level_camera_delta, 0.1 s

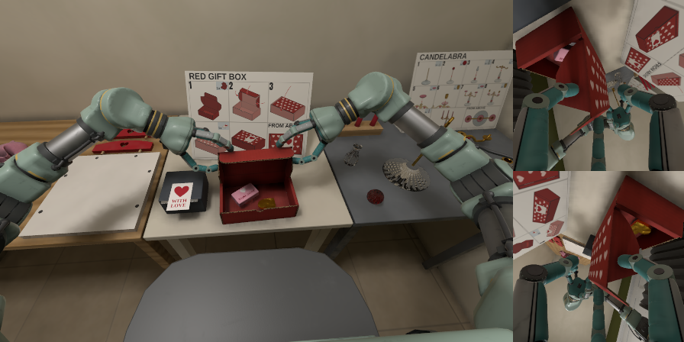R 85 381 419, -79 61 -8, 5 -8 -100, 66, tips 0 -41 147, 36 20 147, -35 21 147. L -95 383 398, 79 61 9, -17 7 98, 66, tips 0 41 147, 37 -20 147, -35 -20 147. Base. Camera 561, 0 75 66, 100 0 0

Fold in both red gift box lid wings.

R492501494502497500500t500500500i499501500m500500500 L508500497502502500499t500500500i498499500m499499500
